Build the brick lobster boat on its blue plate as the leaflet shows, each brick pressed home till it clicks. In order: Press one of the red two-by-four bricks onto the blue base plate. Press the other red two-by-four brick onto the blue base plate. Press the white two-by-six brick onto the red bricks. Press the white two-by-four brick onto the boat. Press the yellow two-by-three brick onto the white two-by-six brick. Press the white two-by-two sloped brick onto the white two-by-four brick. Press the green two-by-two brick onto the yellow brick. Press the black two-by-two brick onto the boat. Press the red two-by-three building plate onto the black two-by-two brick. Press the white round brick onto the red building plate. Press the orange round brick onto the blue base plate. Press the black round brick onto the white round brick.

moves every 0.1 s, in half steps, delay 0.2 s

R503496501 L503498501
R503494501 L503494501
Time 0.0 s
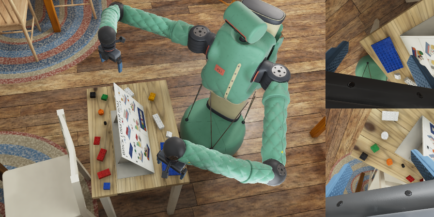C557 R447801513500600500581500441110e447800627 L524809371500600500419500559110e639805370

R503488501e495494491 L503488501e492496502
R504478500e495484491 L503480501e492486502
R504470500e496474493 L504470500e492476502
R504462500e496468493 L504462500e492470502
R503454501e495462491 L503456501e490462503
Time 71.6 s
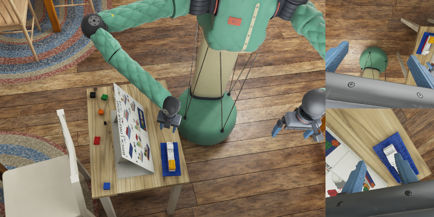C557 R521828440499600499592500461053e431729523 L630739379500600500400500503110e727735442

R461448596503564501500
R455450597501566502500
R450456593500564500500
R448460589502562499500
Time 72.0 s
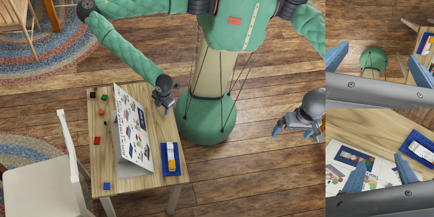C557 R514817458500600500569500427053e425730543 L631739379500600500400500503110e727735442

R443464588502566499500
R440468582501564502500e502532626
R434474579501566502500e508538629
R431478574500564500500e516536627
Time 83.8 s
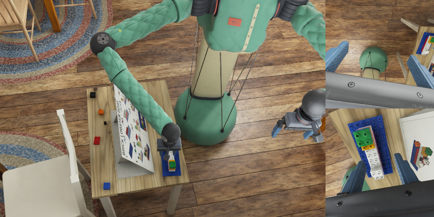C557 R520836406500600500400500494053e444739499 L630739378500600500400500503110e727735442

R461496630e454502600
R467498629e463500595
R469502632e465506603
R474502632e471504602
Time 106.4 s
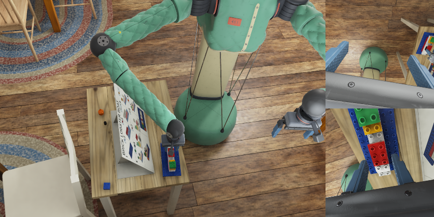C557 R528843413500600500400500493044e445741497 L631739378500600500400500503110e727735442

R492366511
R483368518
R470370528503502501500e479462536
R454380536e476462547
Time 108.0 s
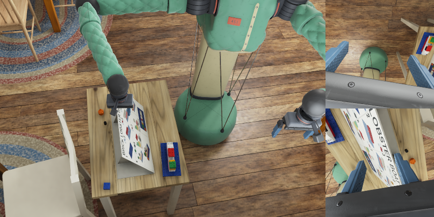C557 R464790431501600500400501497054e423730552 L631739378500600500400500503110e727735442

R392556540499502503500
R398564551
R417572565498502501500
R436576580
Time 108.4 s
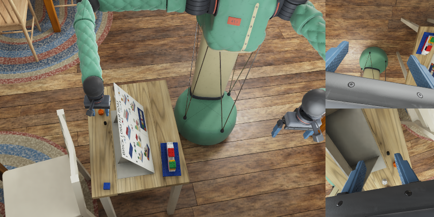C557 R438802437501600500400501499054e422733563 L630739379500600500400500503110e727735442

R462578593500502500500
R487576602
R509574609501502502500
R526568611
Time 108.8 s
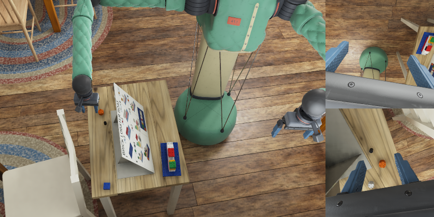C557 R423820456501600500400501500054e422735582 L630739379500600500400500503110e727736442

R541564610500502500500
R550562609
R557558606500502500500
R563556605500502500500
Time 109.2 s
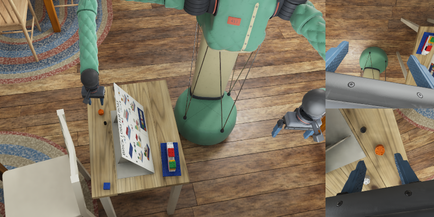C557 R428834476500600500400500501054e423733595 L631739379500600500400500503110e727736442

R566554596
R560548581499502498500
R550544564
R539536547
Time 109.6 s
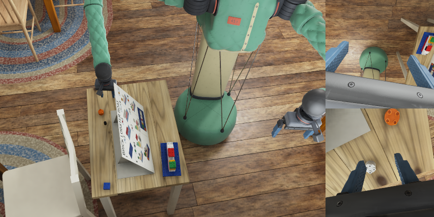C557 R441847497499600500400499502054e426729607 L631739379500600500400500503110e727736442

R524528528
R513520516
Re506562520
R504500503
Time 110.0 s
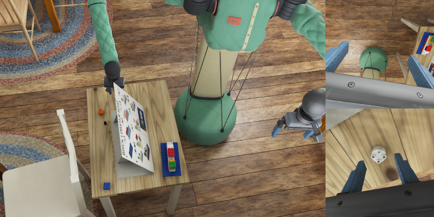C557 R449855508500600500400500503054e427727609 L631739379500600500400500503110e727736442

hold
hold
R501510502
R500524500
R502532499
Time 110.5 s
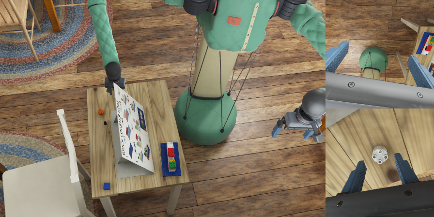C557 R449857508500600500400500503054e426728608 L631739379500600500400500503110e727736442

R503530501500500500460
R501518502500500500460
R501506502500500500460
R502500504498500501460
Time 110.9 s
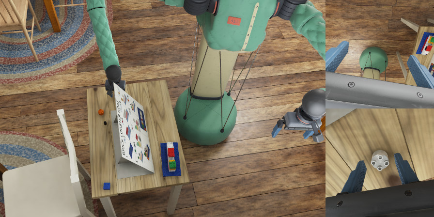C557 R449863508501600500400501503054e425729604 L630739378500600500400500503110e727736442

R504498503498500501490
R503498501501500502490
R503498501500500500490
R501498502500500500500
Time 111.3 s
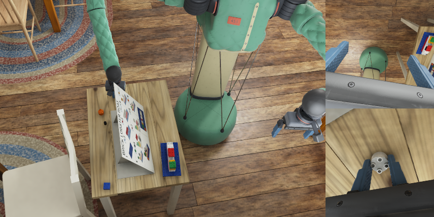C557 R449865508500600500400500503030e425729603 L631739379500600500400500503110e727736442

hold
hold
hold
R501482502
R501464502500502500500
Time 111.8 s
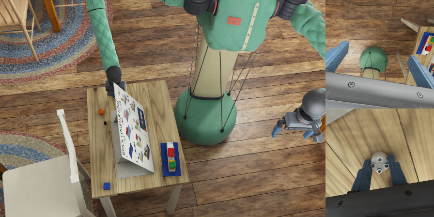C557 R449865508500600500400500503030e425729603 L630739379500600500400500503110e727736442

R502434499500506500500e507498530
R502408499500510500500e512496543
R503384494500516500500e514494547
R506370490500520500500e514492543
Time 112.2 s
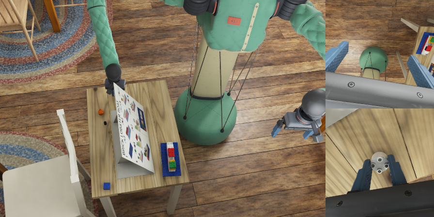C557 R449858508500600500400500505030e426728608 L630739378500600500400500503110e727736442

R508368485500522500500e511494533
R508368477500522500500e507504517
R512374468502522499500e498506496
R518374461500524500500e493508479
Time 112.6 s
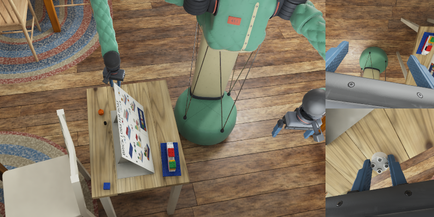C557 R450829505500600500402500521030e431726621 L631739379500600500400500503110e727736442

R526380452500522500500e485514460
R537382442500522500500e478518439
R546398430502518499500e470512411
R557414417500514500500e467514388
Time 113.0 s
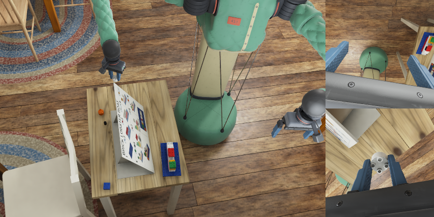C557 R454803496500600500407500536030e429728617 L630739379500600500400500503110e727736442

R569438408500508500500e468512369
R579460405e473514353
R588482402
R589502404
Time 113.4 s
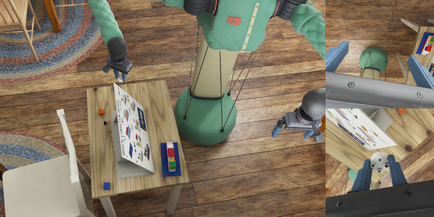C557 R464788480500600500410500544030e425730601 L630739378500600500400500503110e727736442

R593520407
R590532415
R590544418
R589550420
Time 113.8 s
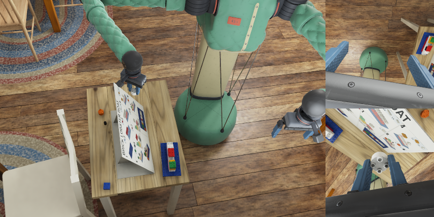C557 R482788459500600501410500544030e422732571 L630739378500600500400500503110e727735442

R585558422
R583564426e533528371
R579570428e536528378
R576574427e544530379
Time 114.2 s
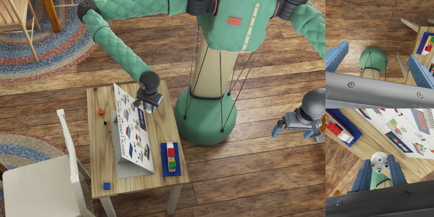C557 R503802439500600501410500544030e427739537 L631739378500600500400500503110e727735442

R572578432
R570582432
R561582440
R549578451
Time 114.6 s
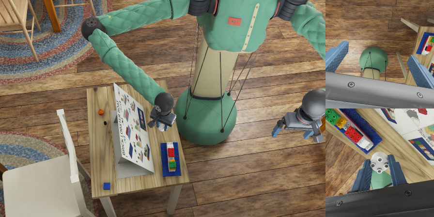C557 R517816425500600501410500544030e433743519 L631739378500600500400500503110e727735442

R532570467
R517556482
R508538493
R503524501
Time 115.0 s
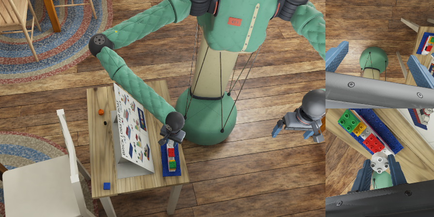C557 R528835414500600501410500544030e443753503 L630739378500600500400500503110e727735442

R501512502
R501506502
R501502502
R501502502
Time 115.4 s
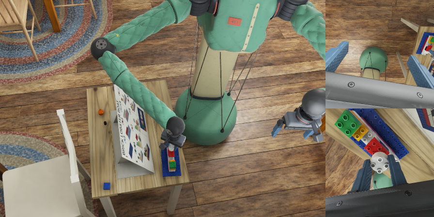C557 R528840413500600500410500544030e443755503 L630739379500600500400500503110e727735442

hold
R502498504
R502498504
hold
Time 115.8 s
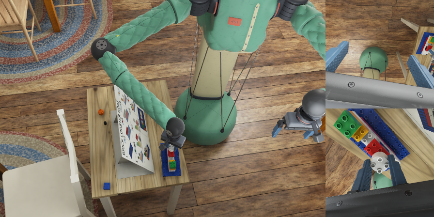C557 R528841413500600500410500544030e443755503 L631739378500600500400500503110e727735442

hold
R503510501e513504482
R503522501500498500500
R503518501
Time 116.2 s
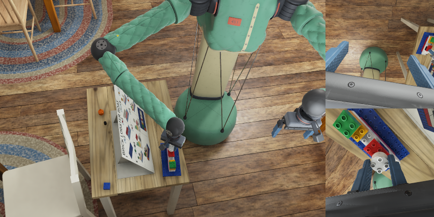C557 R528843413500600500410500544030e443755502 L631739379500600500400500503110e727735442

R503508501
R501502502
R501502502
R501504502
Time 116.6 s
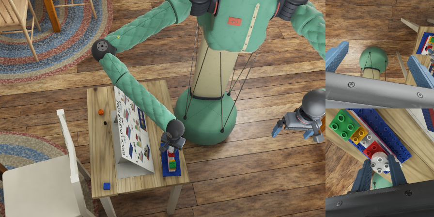C557 R528846413500600500410500543030e444756502 L630739378500600500400500503110e727735442

R501508502
R501510502
R501514502
hold
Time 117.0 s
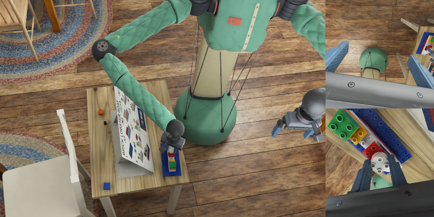C557 R528847413500600500410500544030e444756502 L631739379500600500400500503110e727735442

hold
R501504502
R501498502500500500513
hold
hold
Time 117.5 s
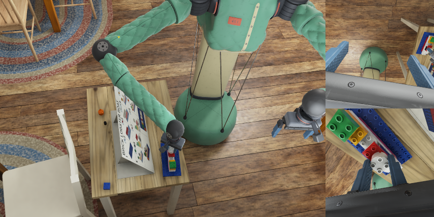C557 R528847413500600500410500544034e444757502 L630739378500600500400500503110e727735442

hold
R502490504
R502480504
R500464504
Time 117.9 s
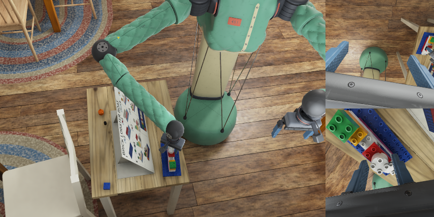C557 R528847413500600500410500543043e444757502 L630739378500600500400500503110e727735442

R492436507
R482408512500500500510
R461394525e474458532
R440390537e466454550
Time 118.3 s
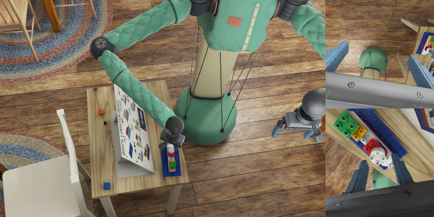C557 R527837414500600500410500544043e443754503 L630739378500600500400500503110e727735442

R423396544e463456563
R415408544
R405416542
R400424542
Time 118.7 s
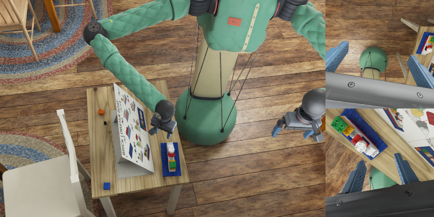C557 R513815421500600500410501543053e434744516 L630739379500600500400500503110e727735442

R392430545501498502500
R391438543
R386444546
R387454547
